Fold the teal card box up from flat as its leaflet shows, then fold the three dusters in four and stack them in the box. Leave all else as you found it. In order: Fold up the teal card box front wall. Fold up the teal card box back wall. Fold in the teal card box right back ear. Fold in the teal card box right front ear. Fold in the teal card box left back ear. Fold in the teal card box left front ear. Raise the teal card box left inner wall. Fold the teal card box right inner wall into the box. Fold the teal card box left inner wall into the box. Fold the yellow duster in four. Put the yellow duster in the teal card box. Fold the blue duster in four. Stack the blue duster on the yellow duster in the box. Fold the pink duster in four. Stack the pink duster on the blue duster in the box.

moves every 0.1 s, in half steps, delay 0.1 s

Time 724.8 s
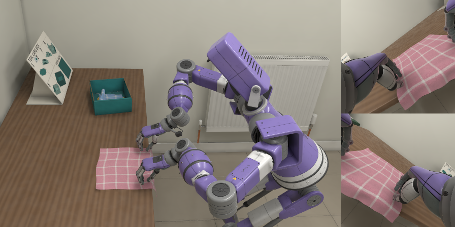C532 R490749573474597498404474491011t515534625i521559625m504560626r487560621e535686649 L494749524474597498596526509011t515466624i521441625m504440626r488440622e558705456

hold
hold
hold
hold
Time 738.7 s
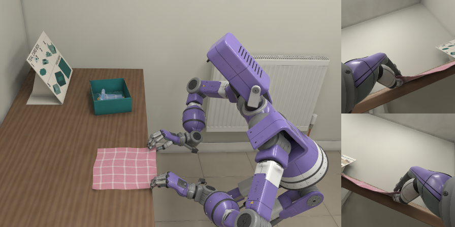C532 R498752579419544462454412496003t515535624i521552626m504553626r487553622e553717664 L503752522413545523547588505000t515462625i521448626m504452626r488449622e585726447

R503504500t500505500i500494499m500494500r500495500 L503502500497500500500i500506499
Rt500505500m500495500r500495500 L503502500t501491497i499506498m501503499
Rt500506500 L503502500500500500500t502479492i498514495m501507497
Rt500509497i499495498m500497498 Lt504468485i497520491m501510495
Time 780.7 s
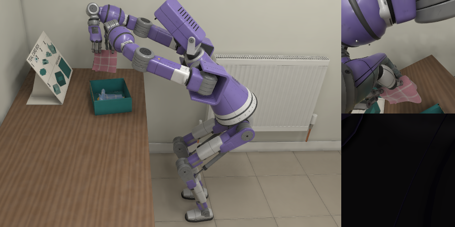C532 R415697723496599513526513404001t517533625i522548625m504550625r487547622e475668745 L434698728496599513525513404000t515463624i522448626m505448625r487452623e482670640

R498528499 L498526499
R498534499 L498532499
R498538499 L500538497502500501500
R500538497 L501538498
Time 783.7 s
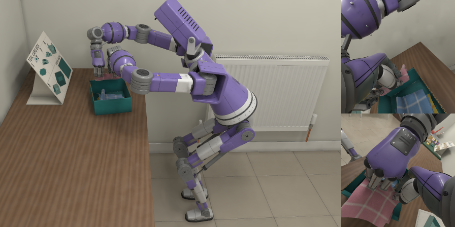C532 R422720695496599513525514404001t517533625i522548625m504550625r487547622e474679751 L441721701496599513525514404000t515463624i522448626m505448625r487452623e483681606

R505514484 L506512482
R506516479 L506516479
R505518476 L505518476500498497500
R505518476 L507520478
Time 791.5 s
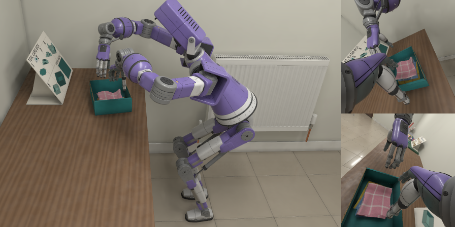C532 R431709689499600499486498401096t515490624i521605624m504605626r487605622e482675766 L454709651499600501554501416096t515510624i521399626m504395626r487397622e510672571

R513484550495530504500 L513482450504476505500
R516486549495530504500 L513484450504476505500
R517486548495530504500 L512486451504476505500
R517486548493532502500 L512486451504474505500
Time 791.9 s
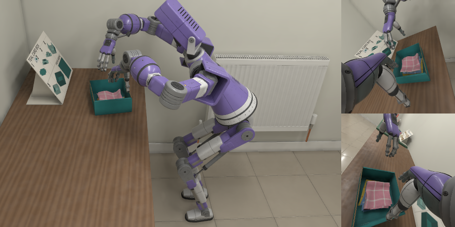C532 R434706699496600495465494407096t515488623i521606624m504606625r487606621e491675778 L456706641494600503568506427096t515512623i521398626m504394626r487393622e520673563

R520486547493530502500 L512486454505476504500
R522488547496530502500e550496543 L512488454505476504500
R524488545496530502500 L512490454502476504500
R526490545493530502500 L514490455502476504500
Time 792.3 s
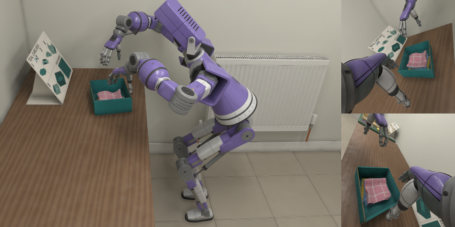C532 R438703708493599493447490416096t515488623i521606624m504606625r487606621e499675785 L458703632491599505579510439096t515512623i521398625m504394626r487393622e527675559

R529492544493530502500 L512490457504476505500
R529494544496532502500 L512492457504474505500
R530494543496532502500 L511494458504474505500
R532496541495530504500 L510496460505476504500
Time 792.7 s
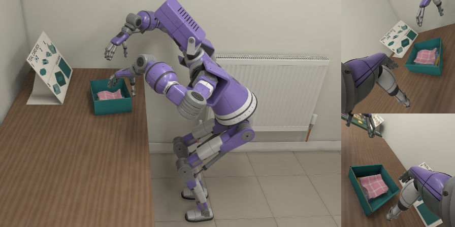C532 R444701718488599490428485433096t515488623i521606624m504606625r487606621e513678795 L461701622485599506589516457096t515512623i521398625m504394626r487393622e538679555

R528498533496524502500 L508498469503482502500
R520498523497516500500e525518514 L507500478502486501500
R510500513500508500500 L502500487
R504502505500504500500
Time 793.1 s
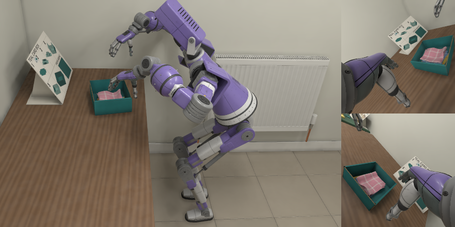C532 R448701723486598489420482443096t515488623i521606624m504606625r487606621e519680798 L462701617484598506593518467096t515512623i521398625m504394626r487393622e542680554

R500500500
hold
hold
hold
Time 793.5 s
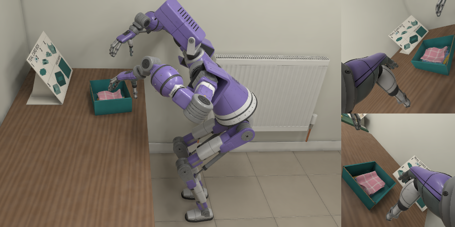C532 R449701724485598490419482444096t515488623i521606624m504606625r487606621e519681798 L462701617484598506593517467096t515512623i521398625m504394626r487393622e543681554

hold
hold
hold
hold
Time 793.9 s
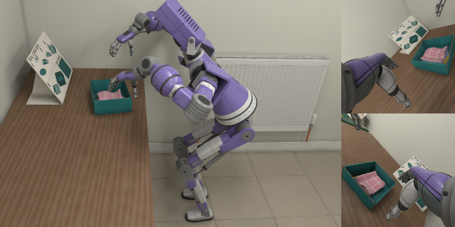C532 R448701724485598490419482444096t515488623i521606624m504606625r487606621e519681798 L462701617484598506593517467096t515512623i521398625m504394626r487393622e543681554

done
